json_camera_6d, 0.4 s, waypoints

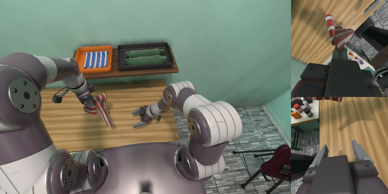R -72 146 825, -77 42 49, -10 -83 55, 80. L -265 30 610, 0 56 83, 58 67 -45, 6. Base. Head -6 56. Camera 1645, 0 -56 -83
{"right": {"position": [-0.072, 0.146, 0.825], "rotation": [-0.635, -0.375, -0.676, -0.100, -0.827, 0.553], "gripper": 0.080}, "left": {"position": [-0.265, 0.030, 0.610], "rotation": [0.812, -0.483, 0.327, 0.583, 0.673, -0.455], "gripper": 0.006}, "base": [0.000, 0.000, 0.000], "head": [-0.101, 0.978]}

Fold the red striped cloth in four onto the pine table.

{"right": {"position": [-0.072, 0.145, 0.825], "rotation": [-0.641, -0.371, -0.672, -0.100, -0.828, 0.552], "gripper": 0.080}, "left": {"position": [-0.265, 0.030, 0.612], "rotation": [0.842, -0.447, 0.303, 0.540, 0.697, -0.472], "gripper": 0.002}, "base": [0.000, 0.000, -0.001], "head": [-0.099, 0.978]}
